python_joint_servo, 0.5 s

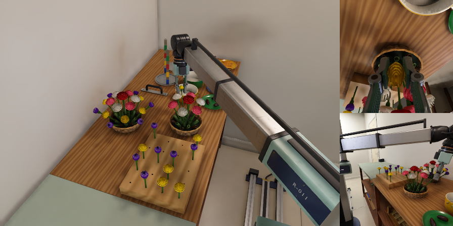R joints -42 93 248 248 3 -107 -167, 710 611 89, -22 -13 -97, 50 -87 0, 22. Torso joints 653. Camera -258 335 773, 73 25 -64, 33 -94 1
arm.servo_j([-0.734, 1.621, 0.248, 0.248, 0.055, -1.869, -2.918])
arm.gripper.move(0.022)
torso.move(0.653)

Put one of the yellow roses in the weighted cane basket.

arm.servo_j([-0.738, 1.588, 0.237, 0.237, 0.055, -1.834, -2.916])
arm.gripper.move(0.021)
